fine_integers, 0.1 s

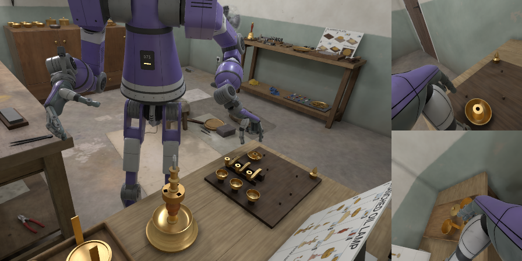R 395 -120 1044, 44 85 -29, 77 -52 -35, 96, tips 15 -12 123, 21 106 124, 4 106 125, -13 107 122. L 88 435 830, 37 14 -92, 35 -94 0, 46, tips 15 -5 124, 15 -89 126, 6 -43 74, -10 -40 66. Base. Camera 1003 184 1365, -87 1 -49, -2 100 7
39535,-11953,104402,-19079,-7113,-11123,9600,1497,-1203,12307,2111,10564,12424,396,10632,12533,-1253,10668,12163,8831,43475,82962,-29615,-5324,-6129,4571,1462,-528,12417,1504,-8879,12550,591,-4319,7440,-977,-4050,6553,0,0,0

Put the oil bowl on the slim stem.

39540,-11958,104384,-19081,-7112,-11119,9600,1492,-1200,12307,2112,10562,12425,393,10631,12533,-1256,10666,12164,9107,43534,82762,-29618,-5318,-6127,4578,1478,-529,12414,1508,-8814,12546,580,-4324,7415,-975,-4041,6539,7,0,-1
